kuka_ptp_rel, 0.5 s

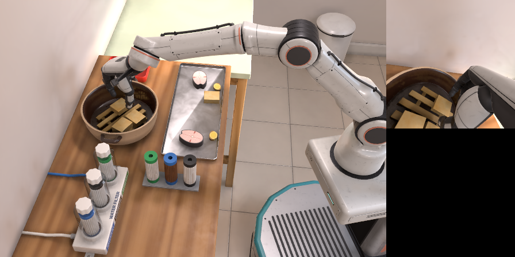R joints 21 42 64 -43 52 36, 785 -338 71, 1 -1 -100, 57 -82 1, 37, tips 21 25 177, 22 105 178, 9 62 106, -14 57 94, -30 55 84. Torso joints 443. Base. Camera 749 704 1048, -14 -65 -74, -98 19 1

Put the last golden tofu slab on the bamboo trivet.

PTP_REL {A1 0.61, A2 -13.85, A3 15.95, A4 -8.77, A5 6.38, A6 14.68}
GRIP(34.3)
SET_thumb({thumb_x -0.1, thumb_y 2.5, thumb_z 0.0})
